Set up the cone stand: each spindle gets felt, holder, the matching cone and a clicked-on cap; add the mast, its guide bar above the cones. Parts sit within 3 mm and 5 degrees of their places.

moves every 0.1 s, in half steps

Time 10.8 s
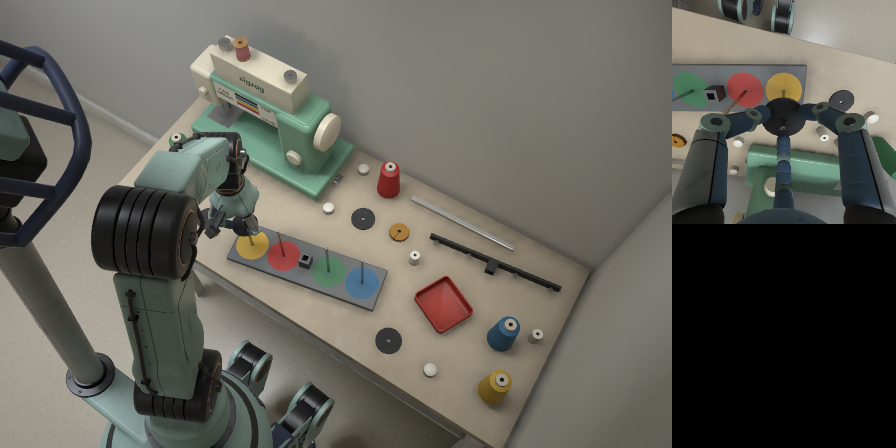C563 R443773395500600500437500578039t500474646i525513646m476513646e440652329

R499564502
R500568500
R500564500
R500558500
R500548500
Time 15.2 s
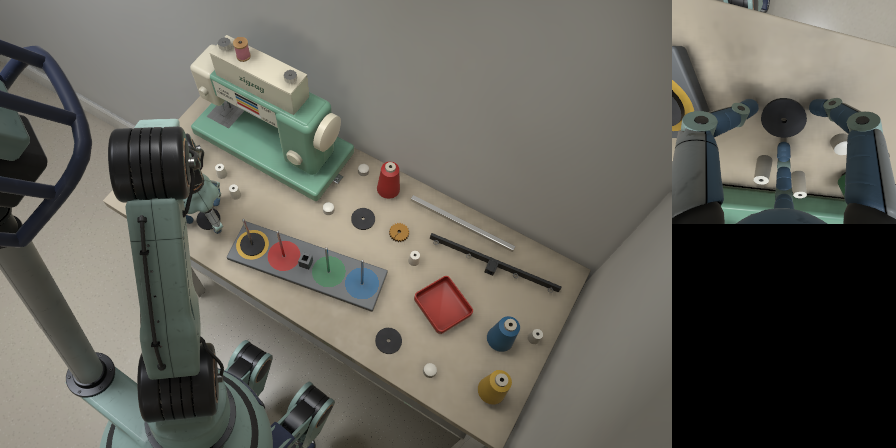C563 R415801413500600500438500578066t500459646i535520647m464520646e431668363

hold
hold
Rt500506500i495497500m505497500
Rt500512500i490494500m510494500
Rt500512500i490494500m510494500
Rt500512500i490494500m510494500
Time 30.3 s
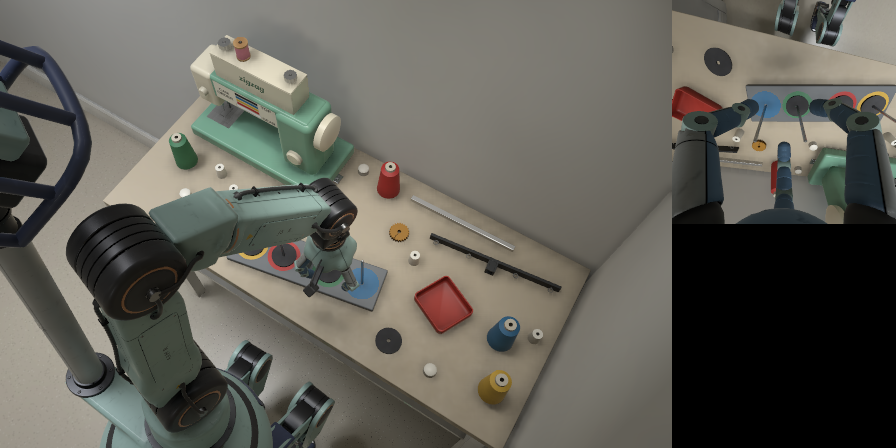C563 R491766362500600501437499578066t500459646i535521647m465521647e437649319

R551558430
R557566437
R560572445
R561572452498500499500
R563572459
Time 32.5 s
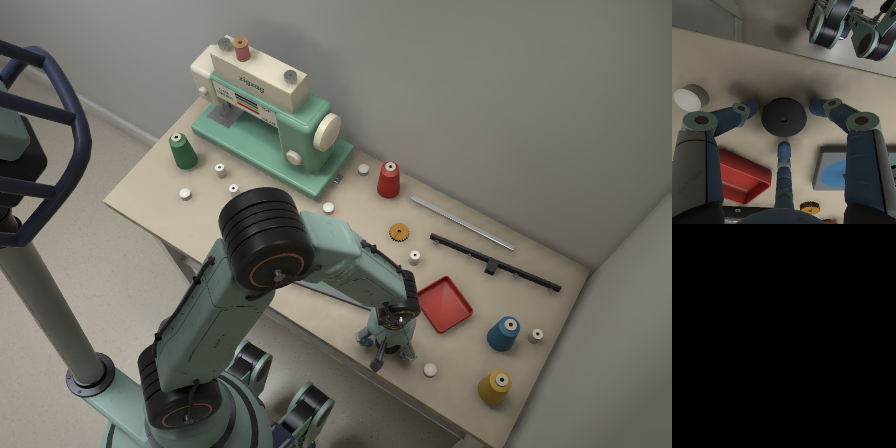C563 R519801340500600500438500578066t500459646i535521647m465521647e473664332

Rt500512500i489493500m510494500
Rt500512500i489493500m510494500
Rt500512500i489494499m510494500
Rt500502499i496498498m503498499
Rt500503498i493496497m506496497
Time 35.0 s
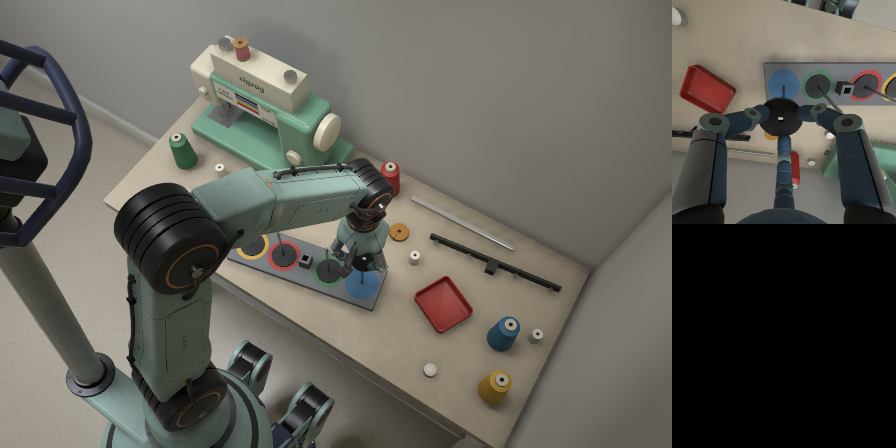C563 R505764371500600500437500578038t500472646i522513646m476514646e447652327

hold
R497508501
R496514500
R497516501
R497520501
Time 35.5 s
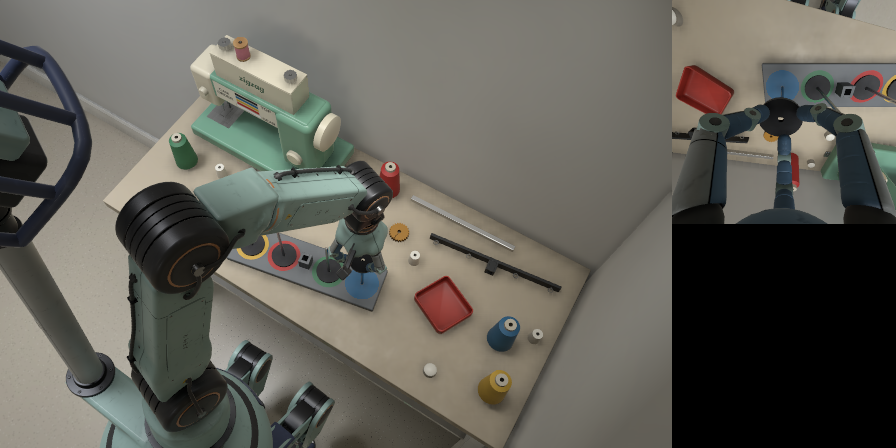C563 R504766372500600500437500578038t500472646i522513646m476514646e448653328

R500530500
R500540500
R500554500
R500564500
R500568500
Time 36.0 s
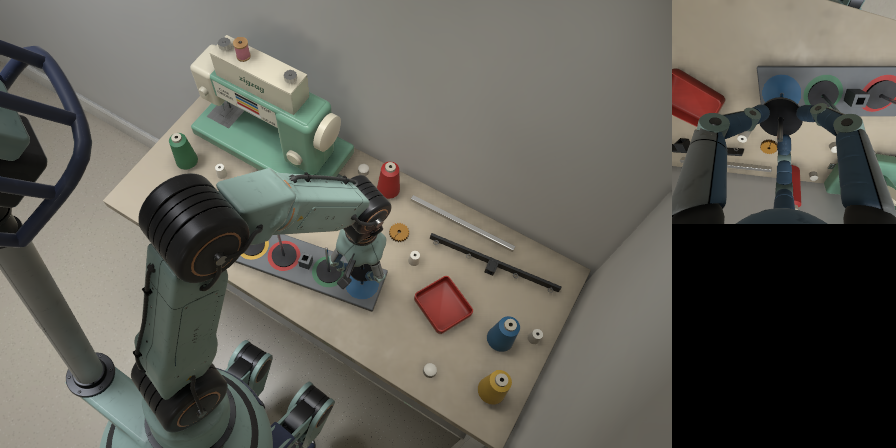C563 R504778371500600500437500578038t500472646i522513646m476514646e454656333

R499568502
R499560502
R500548500
R500526500
R500508500
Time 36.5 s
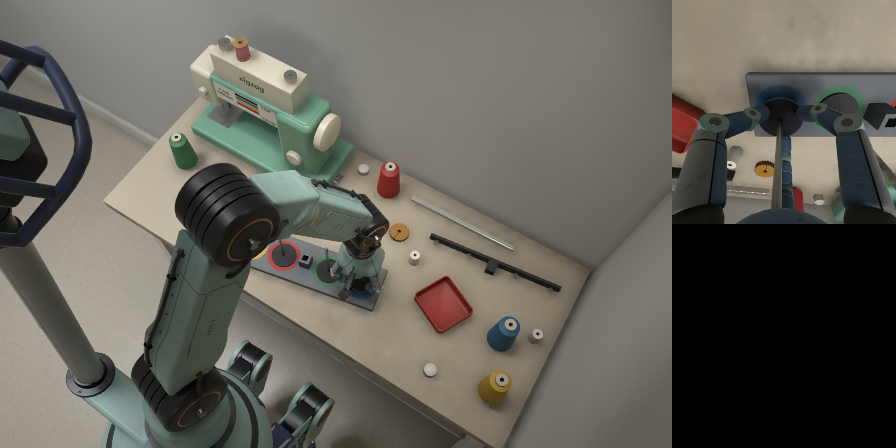C563 R504792371500600500438500578038t500472646i522513646m476514646e461661339

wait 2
Rt500510497i488493495m512492495
Rt500504499i495498498m505496498
Rt500497500i504502500m497501500
Rt500494500i507504500m495503500
Rt500493500i508505500m494503500
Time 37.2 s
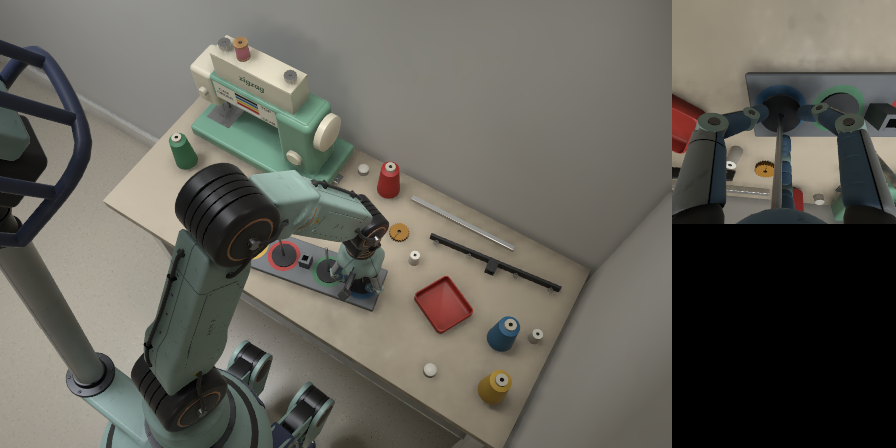C563 R504792372500600500438500578040t500471646i523513646m476514646e461661339

Rt500496500i505503500
Rt500499500m498501500
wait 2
Ri499500500
R500486500
R500462500
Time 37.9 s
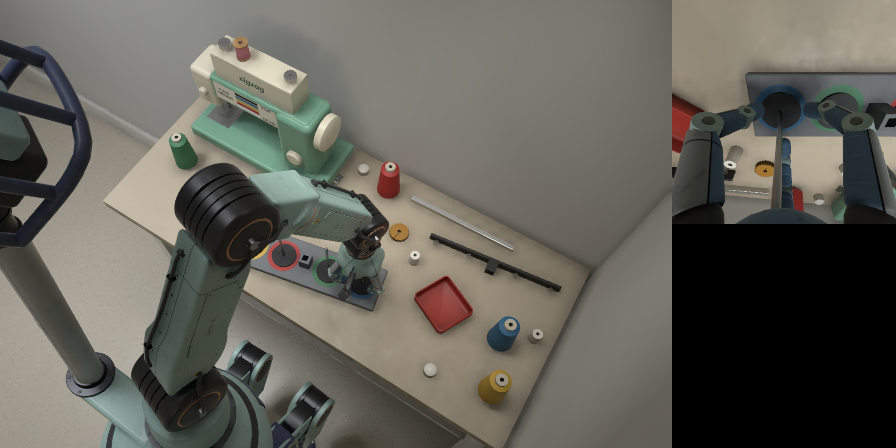C563 R504792371500600500438500578052t500466646i529517646m471517646e460660339

R500436500
R501412498
R511402500500504500500
R527402503498510499500
R549414503498514499500
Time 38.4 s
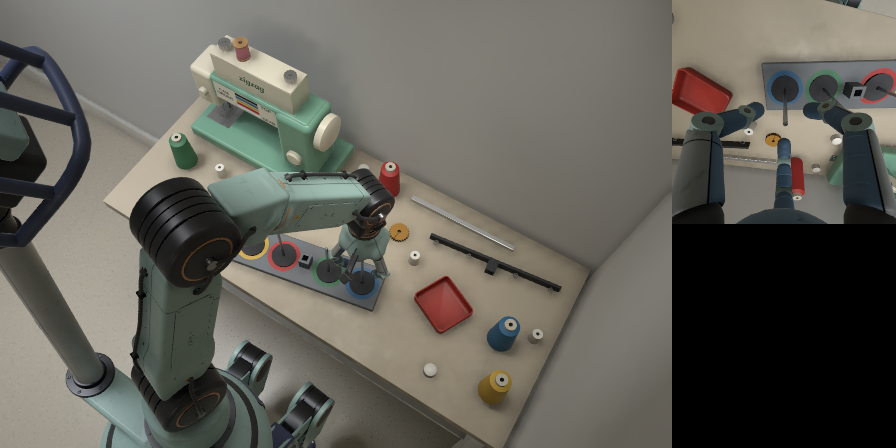C563 R507768372500600500440500580052t500466646i529517646m471517646e450654330

R574434501501518498500
R591454495501522498500
R599468487499522497500
R601480482499524497500
R603490478499526497500
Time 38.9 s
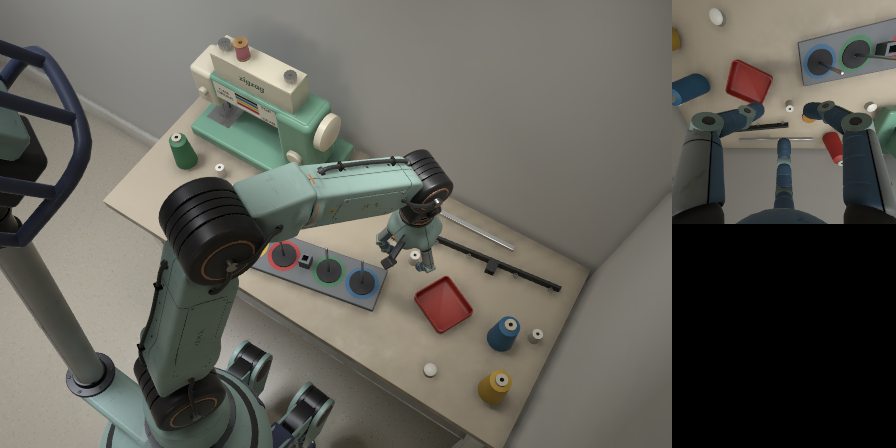C563 R531756370502600500457501590052t500466646i529517646m471517646e459657332

R601498476500526496500
R601504471500528496500
R600510468500528496500
R601516467500528496500
R597522465498528495500
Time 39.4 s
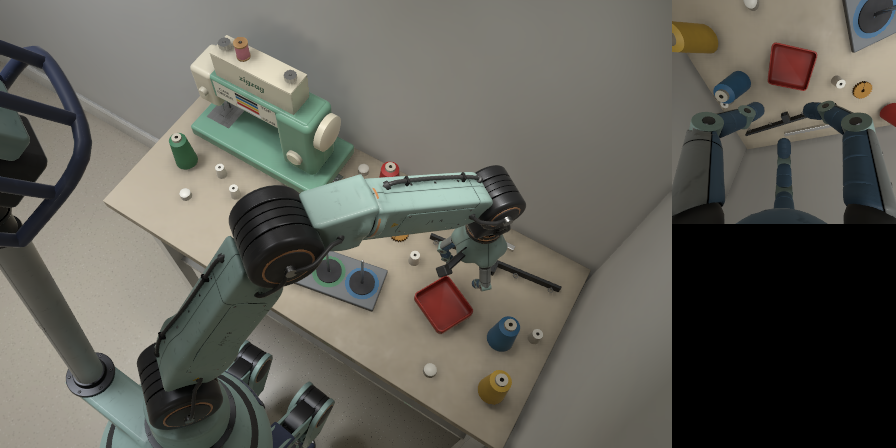C563 R559757361504600499482502598052t500466646i529517646m471517646e478667334

R594528463498528495500
R590536462500526496500
R587542459500524496500
R581550458497522497500
R574560458497522497500
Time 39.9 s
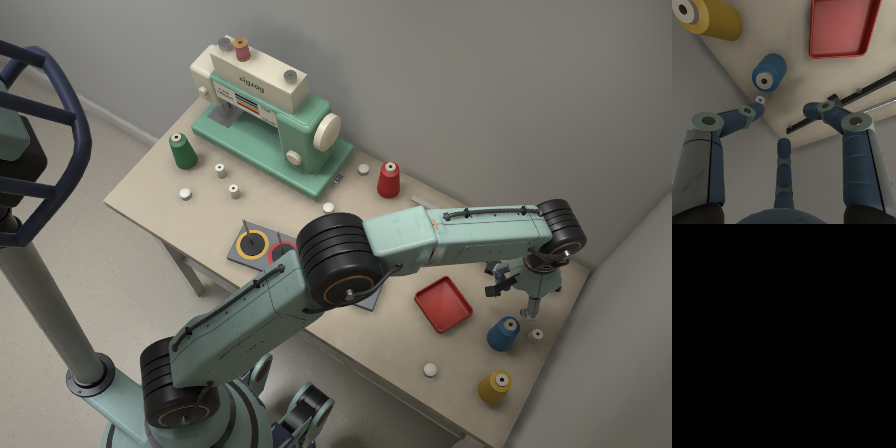C563 R583768350506600496506503600052t500466646i529517646m471517646e497684333

R563572459499520497500
R548584464500516496500
R531582472500512496500
R514566487
R506544496
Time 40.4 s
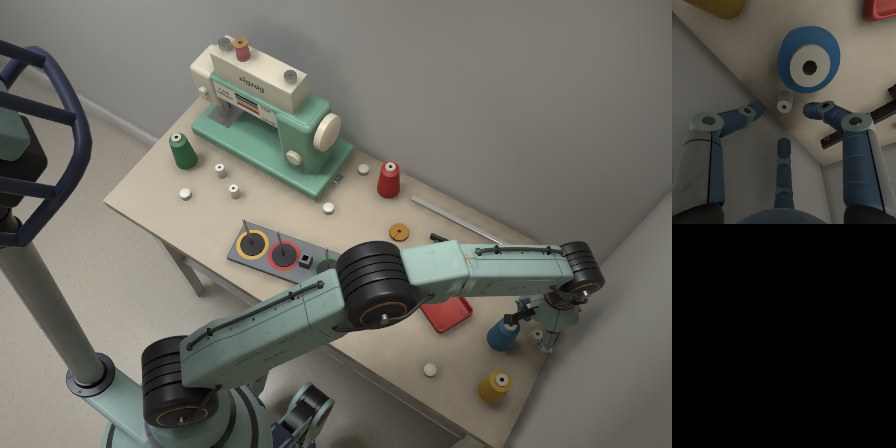C563 R594788342507600495520504598052t500466646i529517646m471517646e508699330

R500518500500500500500
hold
hold
hold
Rt500511500i492495500m509495500
Rt500503499i497498499m503498499
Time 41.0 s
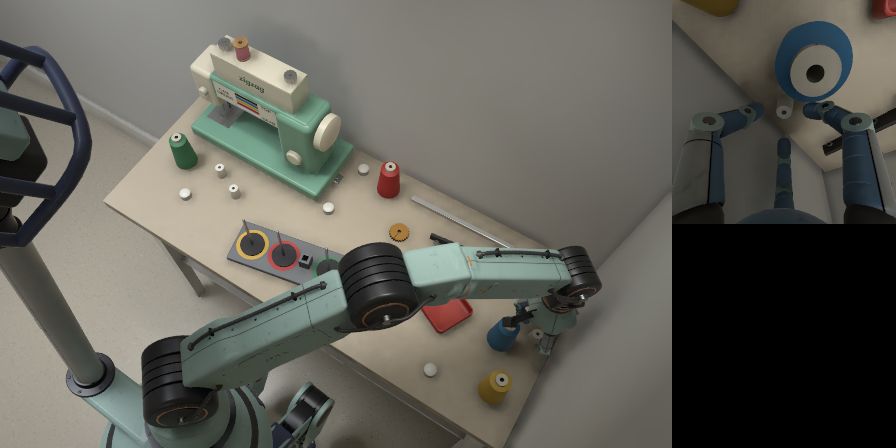C563 R594790342507600495520504598051t500466646i529517646m471517646e509700330

Rt500503500i498498500m503498500
Rt500504500i497498500m504498500
Rt500503501i497499501m503498501
Rt500504500i497498500m503498500
Ri499499500
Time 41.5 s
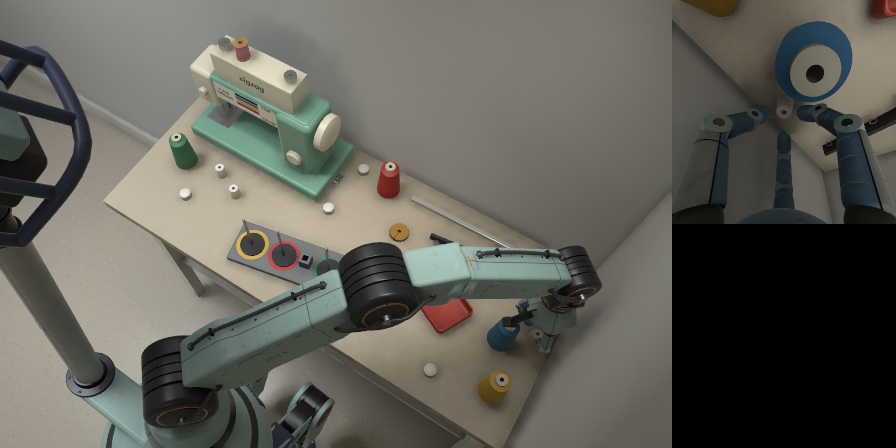C563 R594790342507600495520504598035t500475647i522513646m478513646e509700330

Rt500506498i493496497m507496497
Rt500502499i498499499m502499499
Rt500505499i494497498m506496498
Rt500499501i501501501m499500501
Rt500503499i497498499m504498499
Rt500497501i503502502m497502502
Rt500497501
hold
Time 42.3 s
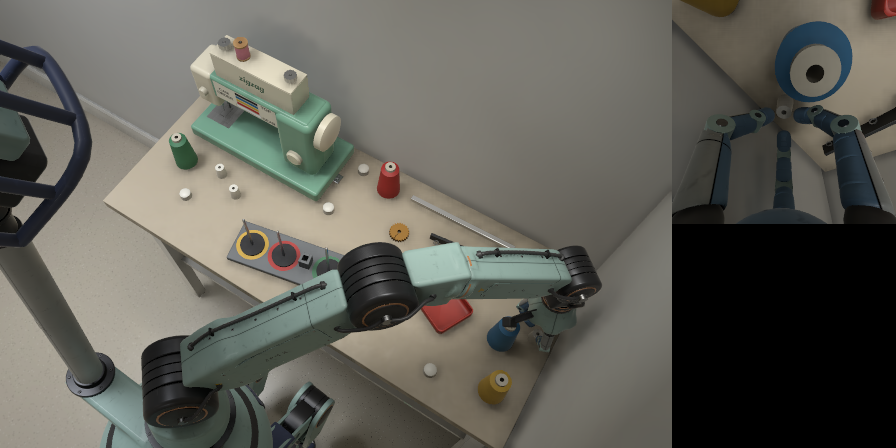C563 R594790342507600495520504598028t500478646i519511646m482511646e509700330

hold
R501508498
R502522496
R502534496
R503536499
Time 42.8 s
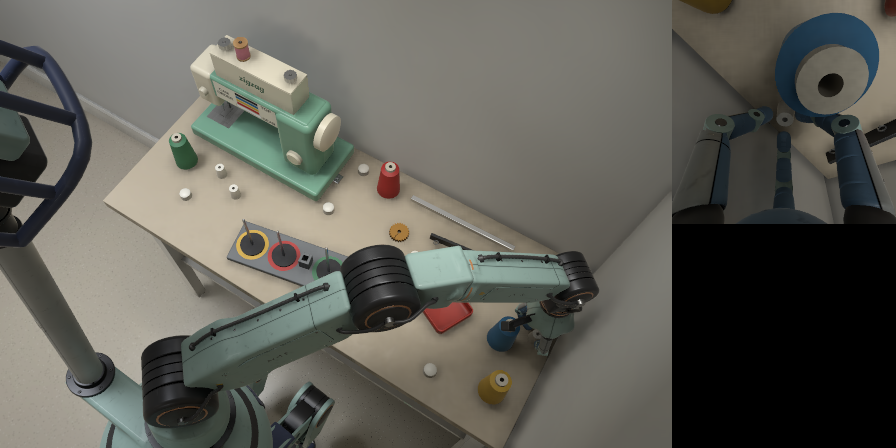C563 R595794341507600495520504598030t500477646i520512646m480511647e510702330

R500526500
R499512502
hold
R500500500
hold
Rt500510500i491495500m504498500
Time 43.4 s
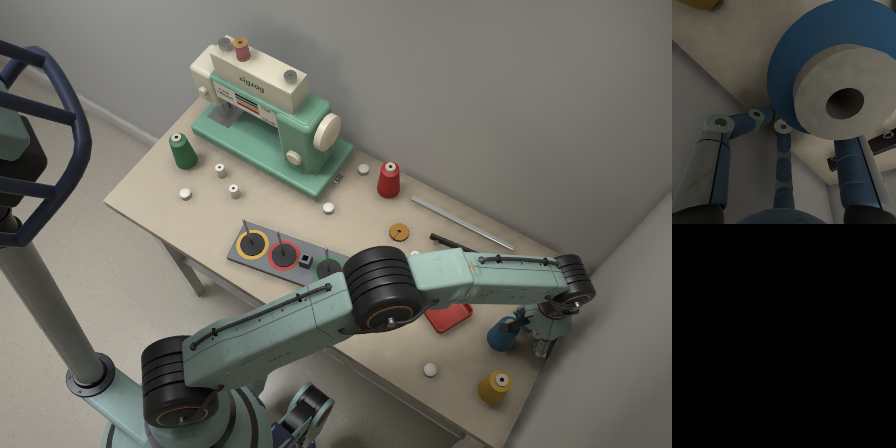C563 R595798341507600495520504598030t500477647i520512647m480511647e510703331

hold
Rt500505500i495497500m505497500
Rm502499500
Rt500507497i492495495m508495496
Rt500513494i484491491m515492492
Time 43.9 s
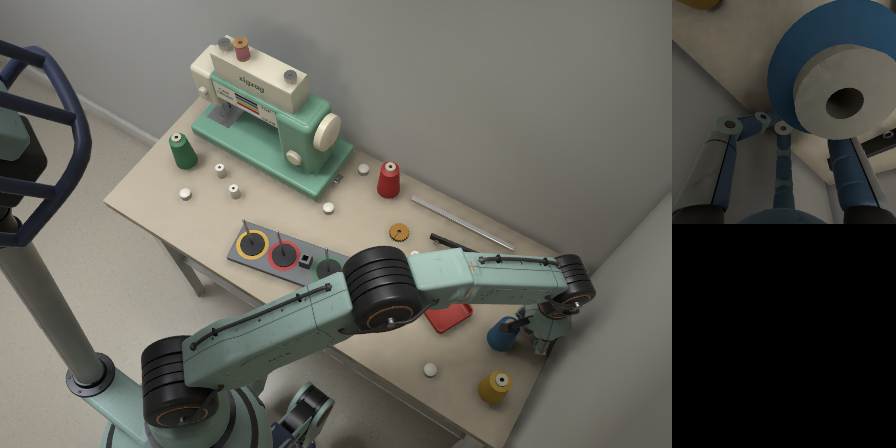C563 R595798341507600495520504598019t500484647i514508647m484509647e510703331

Rt500513494
Ri486491492m514492492
R499486502
R498462504
R494440515500494500500i486490492
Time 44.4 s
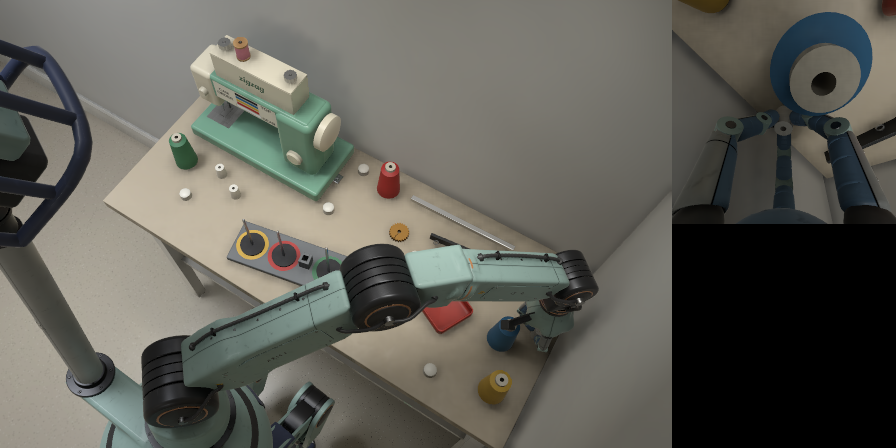C563 R594793342507600495519504598016t500485646i513508646m485509646e509701331

R481424535500488500500
R465422552500484500500
R448430561500480500500
R437440562500476500500
R427448560499474502500t500513494i485490491m515491492
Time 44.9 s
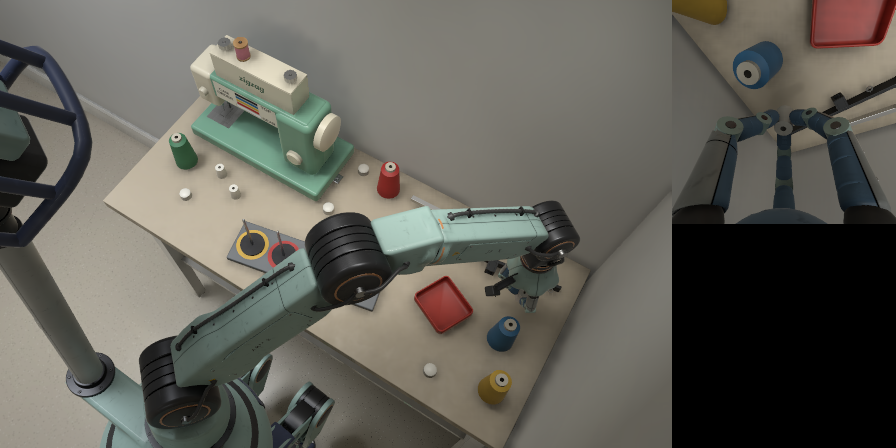C563 R582774357508600496501504600016t500485646i513508646m485509646e498687336

R419454557499472502500t500513493i484489490m516490491
R415460551499470502500t500515492i482488489m517489490
R411466545500470500500t500517491i481487487m519488488
R407470541502470501500m520488488
R401472539501468503500i481487487
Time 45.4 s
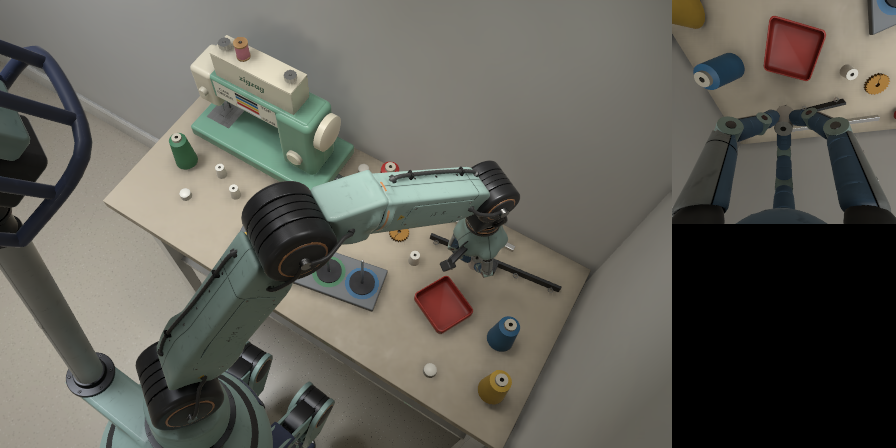C563 R557764370509600499473504596016t500485646i513508646m485509646e479670338

R400474532499470502500
R398478526499470502500
R398482520499472502500
R397484513501474503500
R395488508501476503500
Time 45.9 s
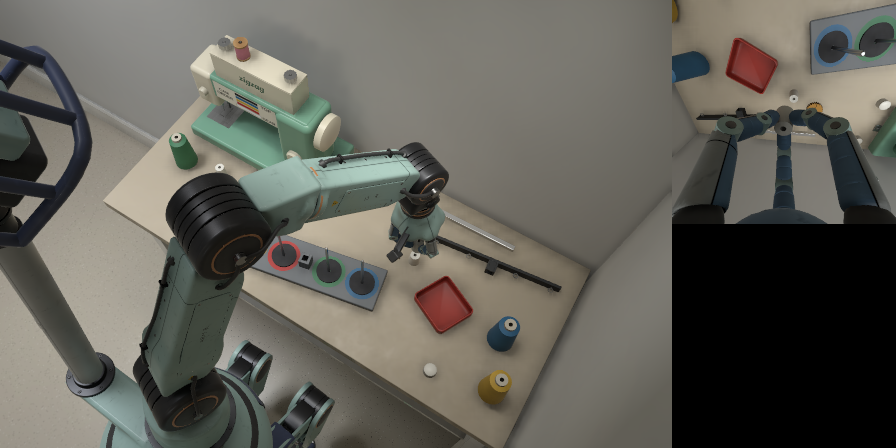C563 R532759376509600501450504586016t500485646i513508646m485509646e459658334

R395494497499478502500
R397500487499482502500
R411506480499488502500
R434514476499494502500
R464514483
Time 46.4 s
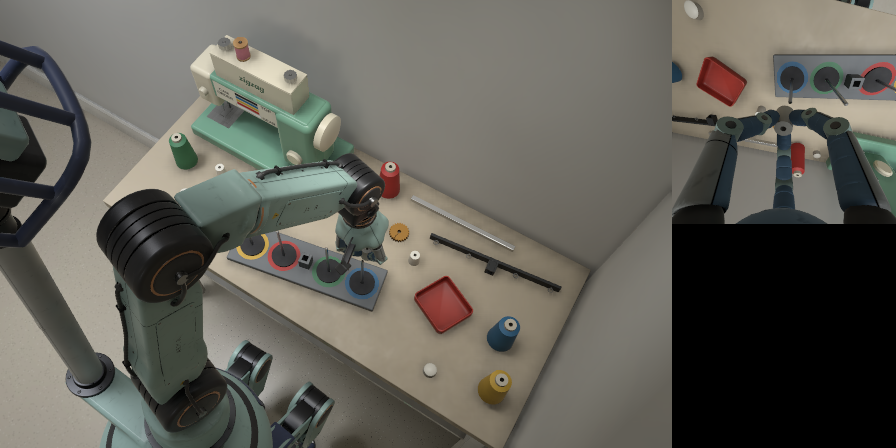C563 R506760372509600501438505578016t500485646i513508646m485509646e443651325

R486508492t500514492i484488490m516490490
Rt500512494i487490492m513491492
hold
hold
R498508499
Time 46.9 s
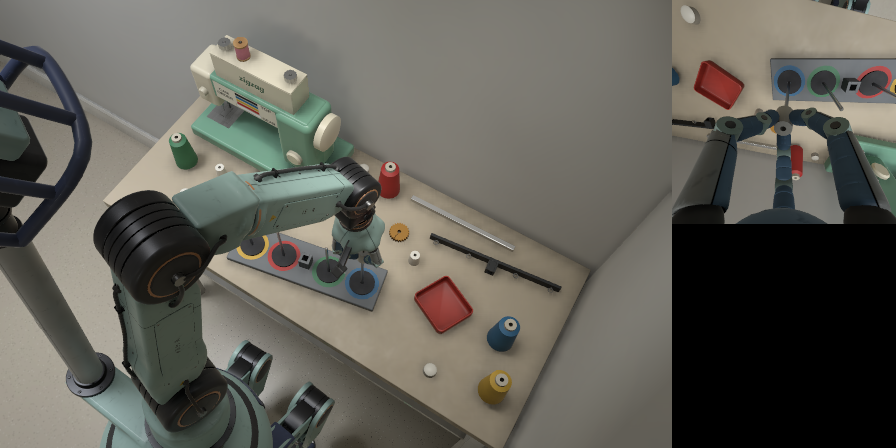C563 R505761371509600501438504578016t500485646i513508646m484509646e442651324

R497516497499498502500
R499518497
R501520498
R500534500
R500550500
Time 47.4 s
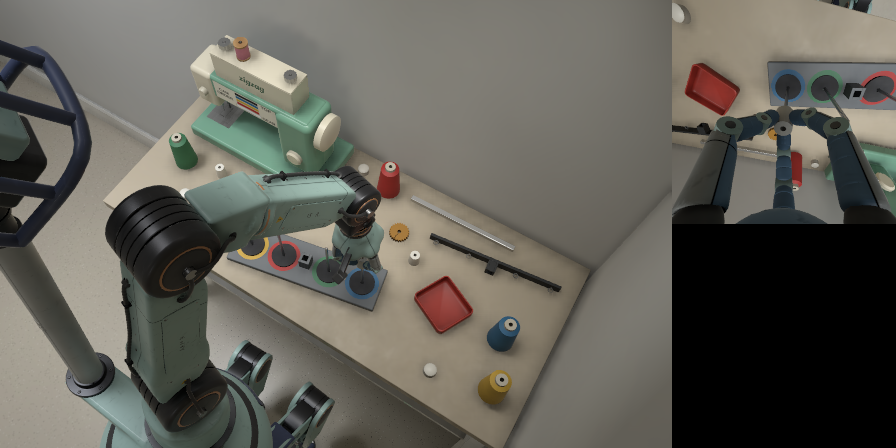C563 R505768371508600501437504578016t500485646i513508646m484509646e445652326

R499562502
R499570502502500501500
R500572500
R500572500t500514493i486489491m515491492
R501564503t500515492i484488490m517490490
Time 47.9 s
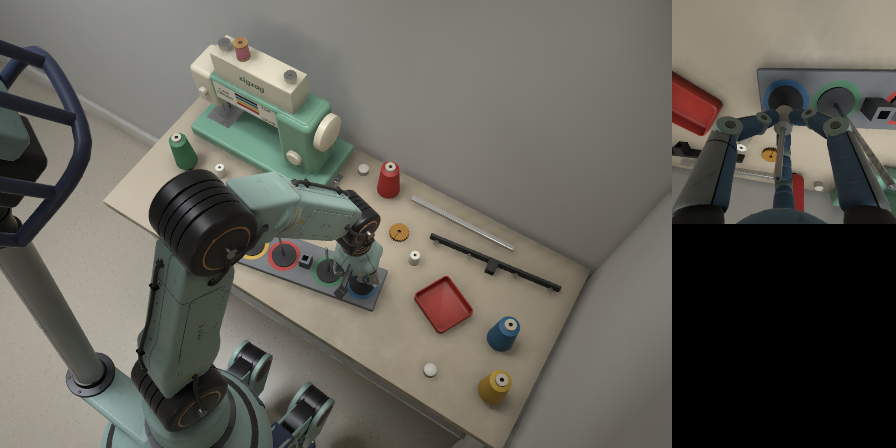C563 R505787371507600501438503578016t500485646i513507646m485509646e455657335

R500552500t500516492i483487489
R500528500m517489490
hold
hold
Rt500512494i487491492m513492493
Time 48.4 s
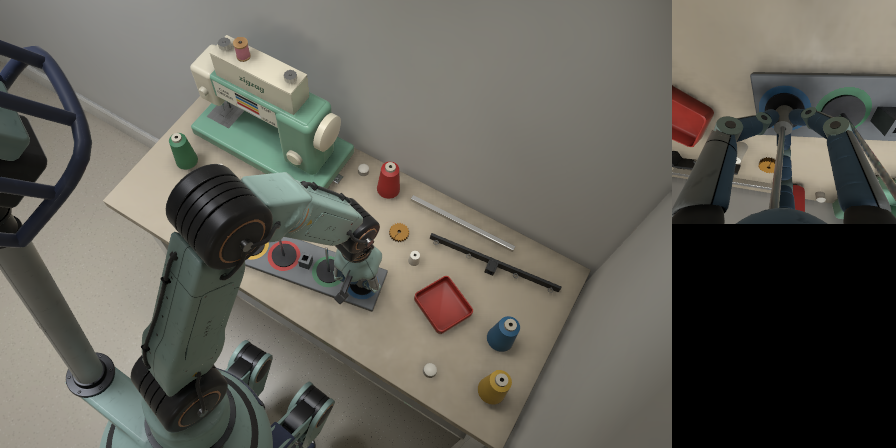C563 R505792371507600501438504578016t500485646i513507646m485509646e459659338

Rt500504498i495497498m505497498
Rt500499500i501500500m499501500
Rt500497500i503501500m497502500
Rt500495500i504502500m496502500
Rt500493500i506504500m495503500
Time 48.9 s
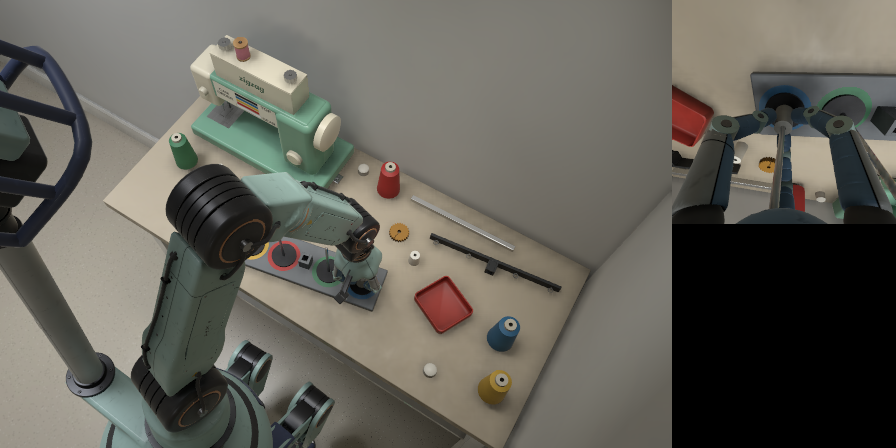C563 R505792371508600502438503578025t500480647i517509646m481511646e459659338

Rt500495500m498501500
Ri503502500
hold
hold
R500496500
R500474500
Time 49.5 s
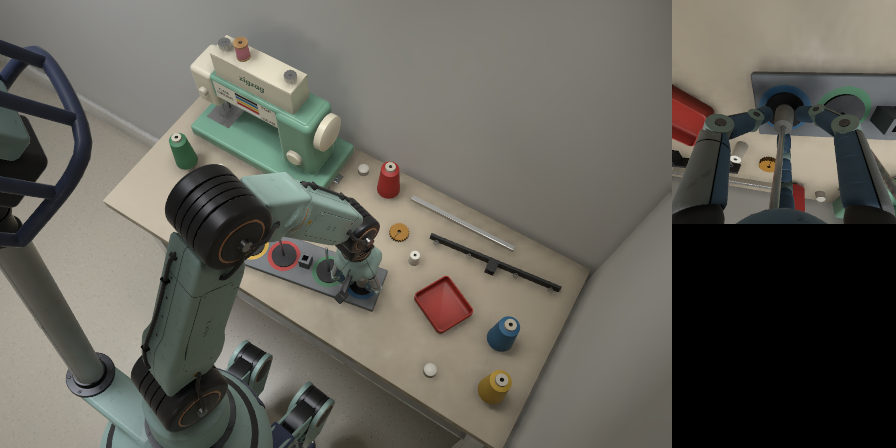C563 R505792371507600502438503578031t500476647i521512647m480512646e459659338

R500448500
R500420500
R500402504
R509406525499500502500
R522426551498500504500
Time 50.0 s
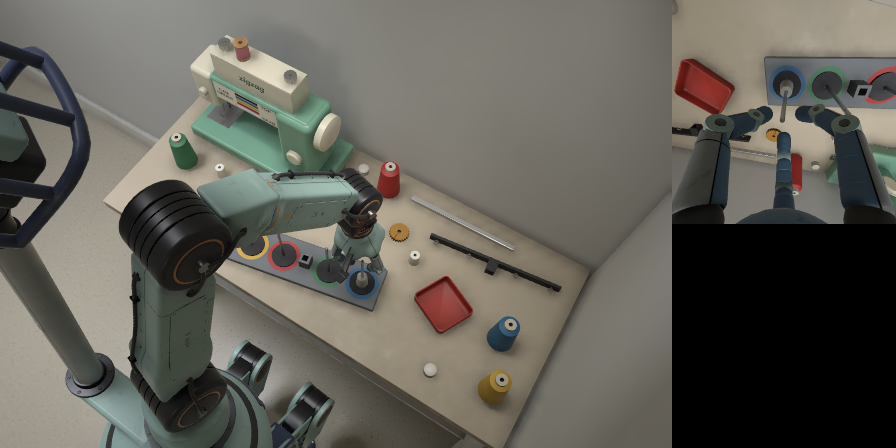C563 R506769375507600502437503578031t500476647i521512647m480512646e448653329

R548468566498500506500
R570512566498500506500
R580544551500500506500
R584562533500500506500
R579572514500500504500
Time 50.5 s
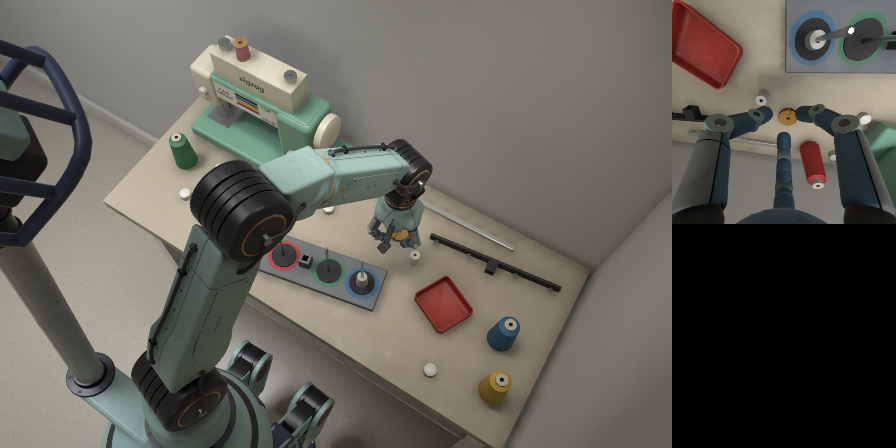C563 R525776388501600500437501578031t500476647i521512647m480512646e465663342

R572576500501500503500
R549568492
R528556490
R511532494
R503510497
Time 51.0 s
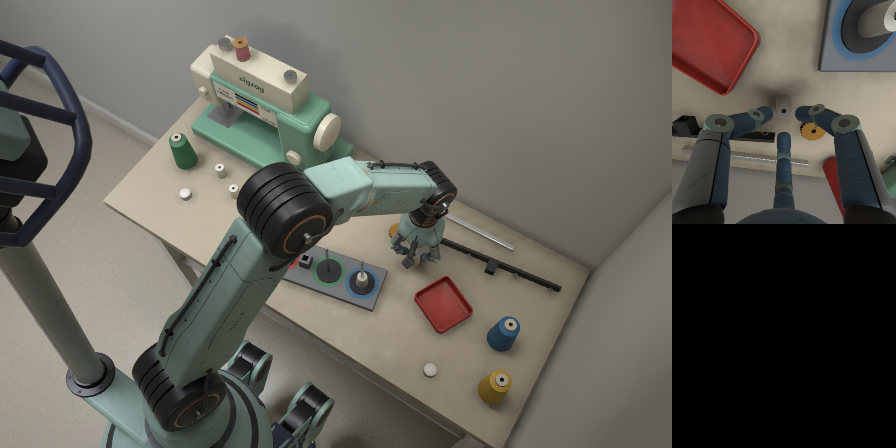C563 R535790387500600500437500578031t500476647i521512647m480512646e477674348

hold
hold
R499516497
R499530497
R500536500
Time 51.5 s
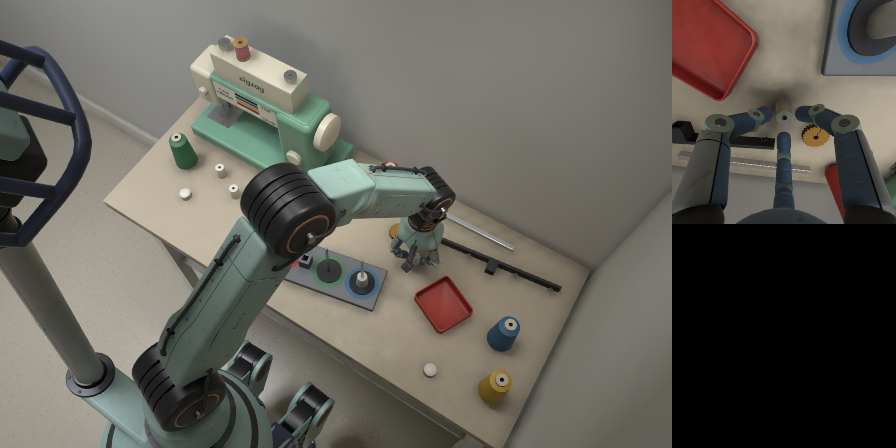C563 R535794386500600500437500578031t500476647i521512647m480512646e478675349

R500532500
R498522499
hold
R500500500
hold
Rt500506500i495497500m504498500
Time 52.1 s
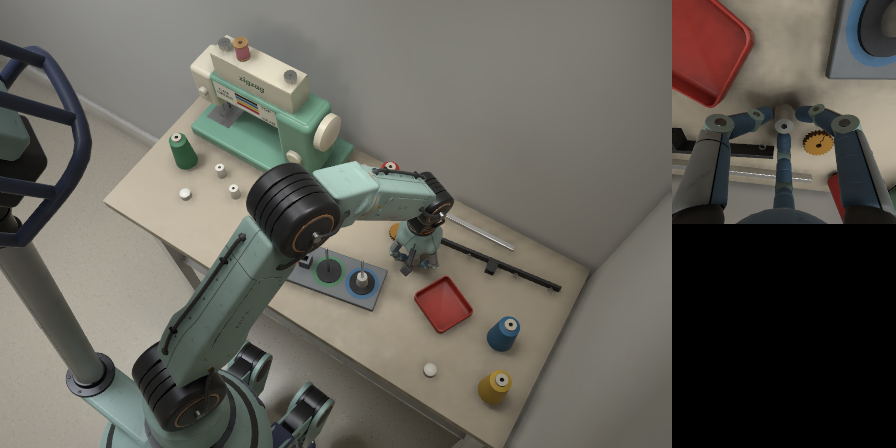C563 R534798386500600500437500578031t500477647i520512647m480511646e480677350

Rt500503500i498499500m501499500
Rt500507497i491495496m508495496
Rt500505500i496497500m504498500
Rt500503501i497498501m502499501
Rt500501500i498499499m501500500
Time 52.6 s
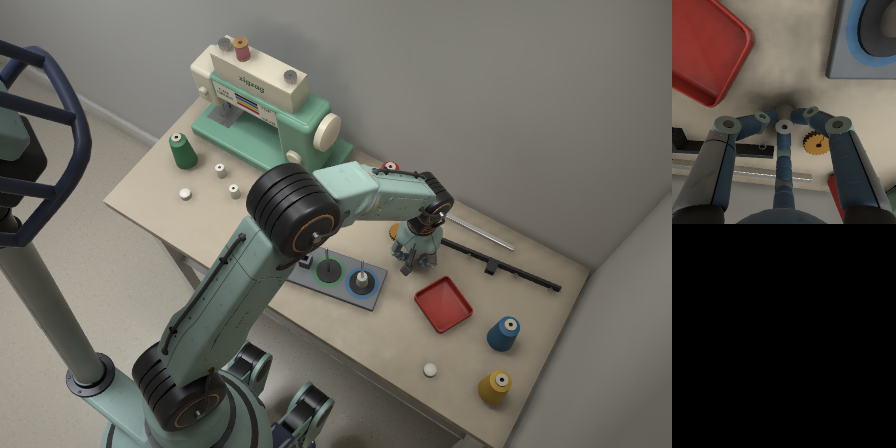C563 R534798386500600500437500578019t500483647i515509647m484509646e480677350

Rt500507495i489494493m510494494
Rt500513492i482490488m518490489
R500496500t500513493i482490489m518490489
R498476499
R494452498m517492490
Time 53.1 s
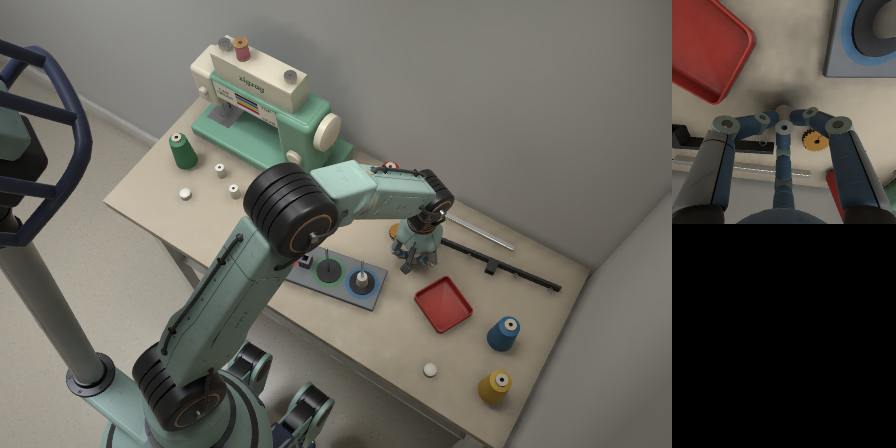C563 R534794386500600500437500578016t500484645i514508645m486507645e479676349

R478432495
R459420494
R443418491
R429424488
R421434486
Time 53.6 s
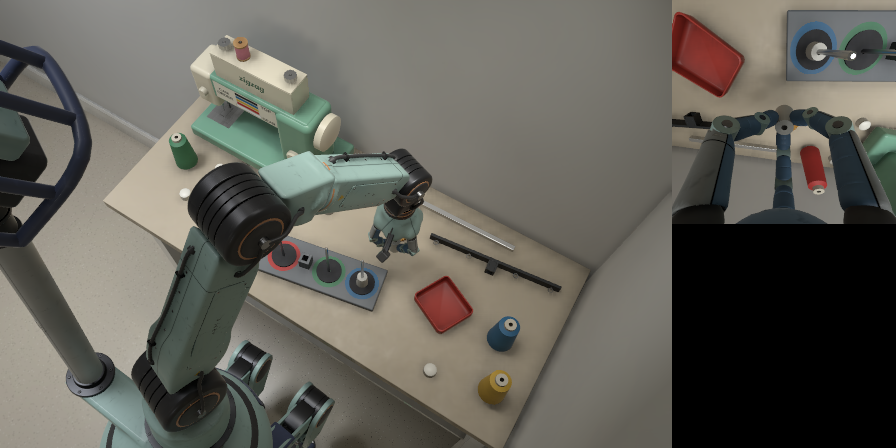C563 R520774384501600501437500578016t500484645i514508645m486507645e464663341

R417438487
R414444488
R410448486
R409458485
R410468486
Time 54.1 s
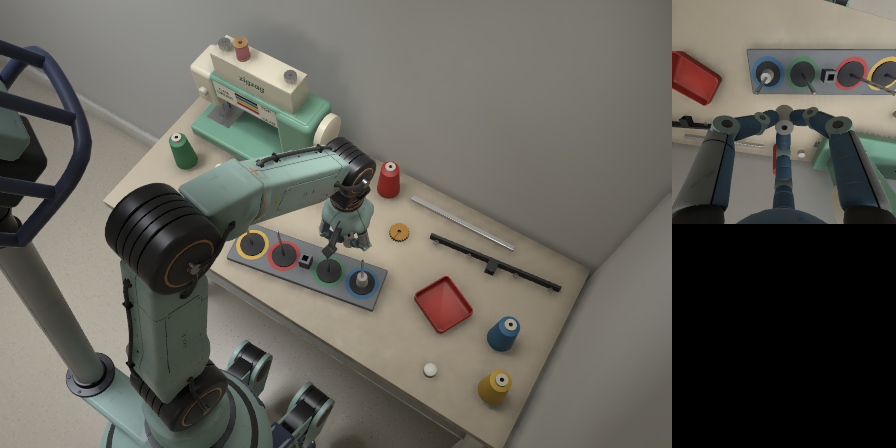C563 R496760380501600501437500578016t500484645i514508645m486507644e445652327

R429490489
R453508493
R477510497
hold
hold
hold
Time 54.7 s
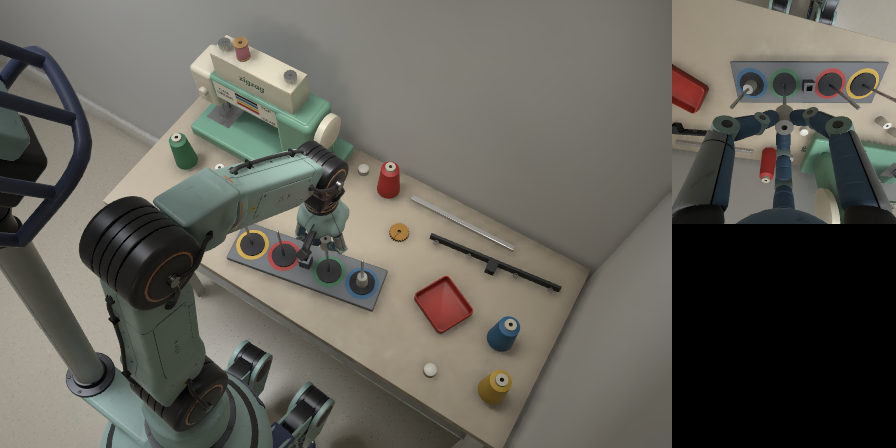C563 R487760378500600500437500578016t500484645i514508645m486507644e440650322

R500510500
R498520499
R498522499i483489489m518493490
R498522499
R500532500
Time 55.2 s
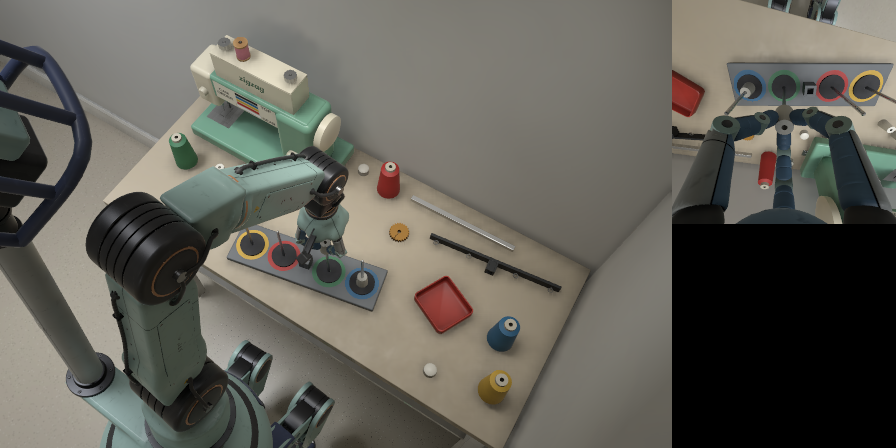C563 R487764378500600500437500578016t500484645i514508645m486508644e441651324

R502546501
R502562501
R499570502
R499574502
R500572500
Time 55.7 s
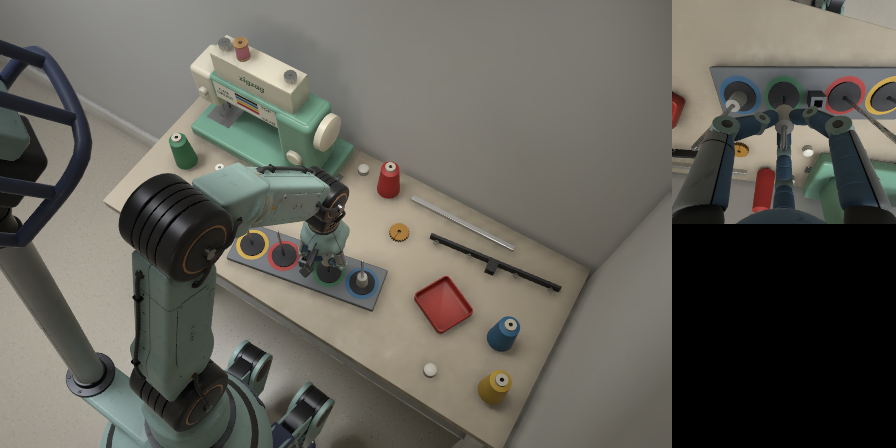C563 R487779378500600500437500578016t500484645i514507645m487508644e449654333

R500564500i481491489m516493490
R500554500
R500530500
hold
hold
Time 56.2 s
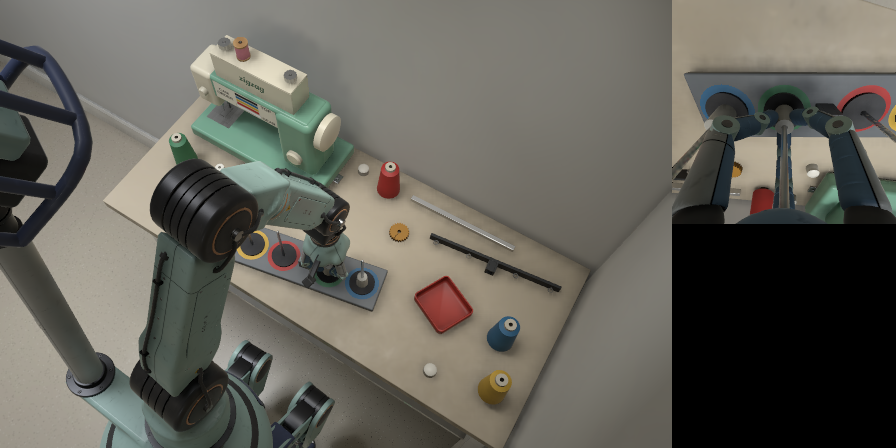C563 R487793378500600500437500578016t500484645i514508645m487508644e454658340

Rt500509496i486493492m513494493
R499500502t500503499i495497498m504498498
Rt500499500i501500500m499501500
Rt500497500i503502500m497502500
Rt500496500i503502500m497502500
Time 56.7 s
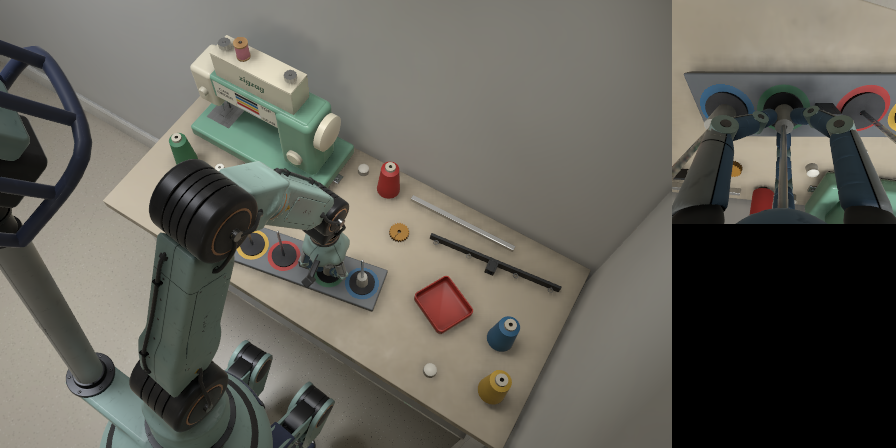C563 R487792378500600500437500578019t500482645i516508645m485508645e454658340

hold
Rt500498500i502502500m498501500
Rt500497500i503502500m497502501
Rt500497501i503502501m497502502
Rt500497501i503502501m497502502
R500496500t500498501m498502501
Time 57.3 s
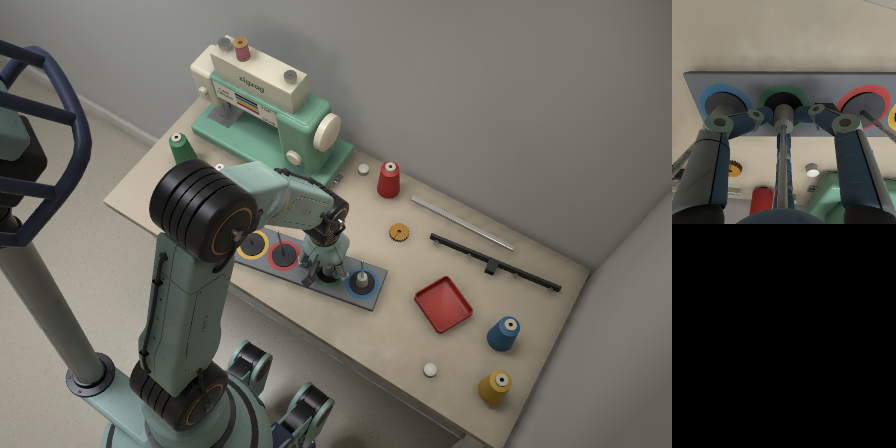C563 R487793378500600500437500578031t500476646i521511646m480511646e454658340

R500474500m498501500
R501450498
R501422498
R500404500
R495398502
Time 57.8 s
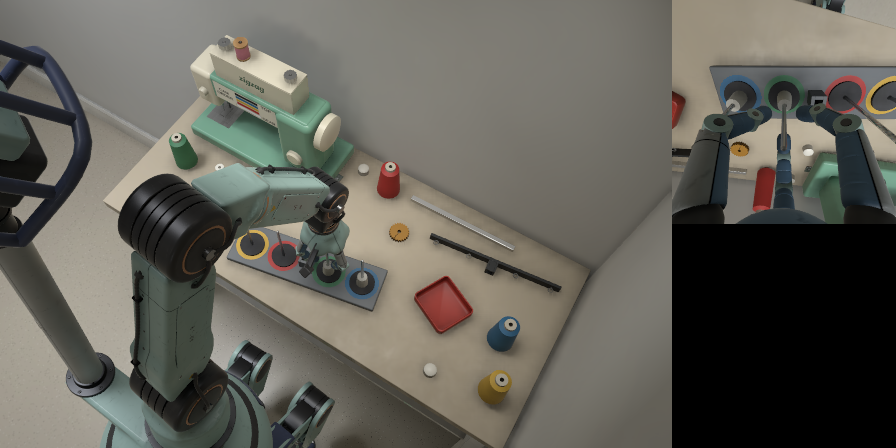C563 R487777378500600500437500578034t500475646i522512646m478512646e446653330

R489400511
R466428535
R442462560
R430490573
R427508576
